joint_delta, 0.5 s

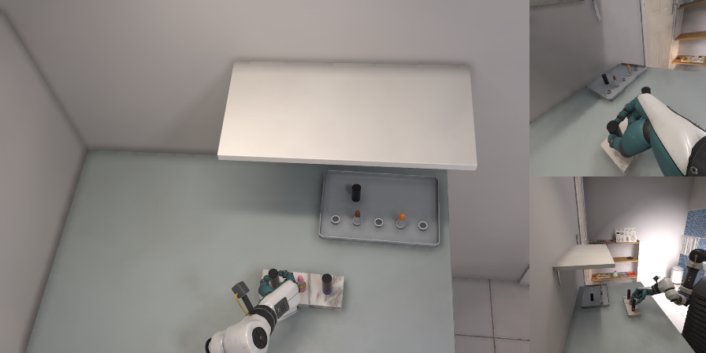R joints 15 3 118 -40 -84 105, 506 -363 93, 76 -9 -64, -13 -99 -1, 9, tips 15 30 124, 16 63 125, 7 45 62, -10 43 56, -22 41 51. Torso joints 241. Base. Camera -42 -217 1438, 51 -15 -85, -43 -90 -10

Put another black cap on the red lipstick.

R498499498499504503491t502505500i500494499m500500500r500500500l500500500 B500500500
